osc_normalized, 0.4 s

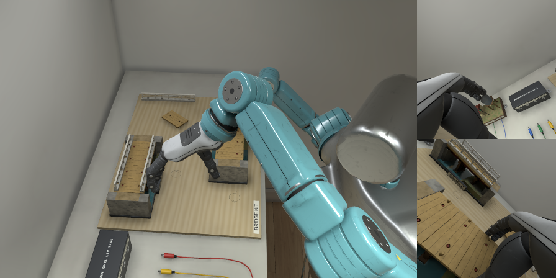R 253 -553 944, 1 -1 -100, 96 -27 1, 88, tips 16 -4 124, 21 99 125, 4 99 125. L 469 -63 1292, 0 0 -100, -100 0 0, 96, tips 15 12 123, 21 -106 124, 4 -106 125. Base. Camera 526 483 1909, -13 -71 -69, -98 19 0

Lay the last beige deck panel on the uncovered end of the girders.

[0.000, 0.000, 0.000, 0.000, 0.000, 0.000, -1.00, 0.000, -0.042, -0.007, 0.001, 0.027, -0.007, 0.000, 0.030, 0.000, 0.000, 0.000, 0.000, 0.000, 0.000, 0.000, -1.00, 0.000, 0.000, 0.000, 0.000, 0.000, 0.000, 0.000, 0.000, 0.000, 0.000, 0.000, 0.000]
